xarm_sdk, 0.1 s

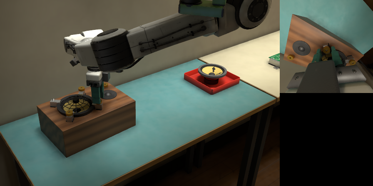R 794 -47 969, 0 0 -100, -11 99 0, 34. Base. Camera 329 967 1650, 25 -82 -51, -96 -29 0
arm.set_servo_cartesian([793.6, -47.3, 969.5, -179.9, 0.0, -173.9])
arm.set_gripper_position(308)
base.move(0.0, 0.0, 0.0)

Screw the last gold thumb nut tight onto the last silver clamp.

arm.set_servo_cartesian([795.2, -57.0, 982.1, -179.9, -0.1, -153.4])
base.move(0.0, 0.1, 0.0)
